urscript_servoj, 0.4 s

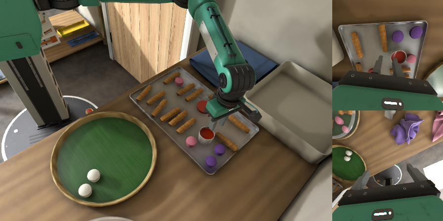R joints 108 31 -90 98 -74 97 -112, 568 -107 1052, 0 0 -100, 0 -100 0, 110. L joints 97 74 -105 82 94 -81 14, 570 597 849, 0 -1 -100, 11 -99 1, 29. Torso joints 545. Base. Camera 889 240 1475, -54 28 -79, 38 92 6
servoj([1.8804, 0.5439, -1.5721, 1.7068, -1.2872, 1.6900, -1.9617]) # right
rq_move(0) # right
servoj([1.6867, 1.2847, -1.8402, 1.4313, 1.6359, -1.4140, 0.2459]) # left
rq_move(189) # left
set_torso([0.545])
set_base([0.000, 0.000, 0.0000])

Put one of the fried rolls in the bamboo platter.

servoj([1.7023, 1.2788, -1.8955, 1.1915, 1.6906, -1.3918, 0.1780]) # left
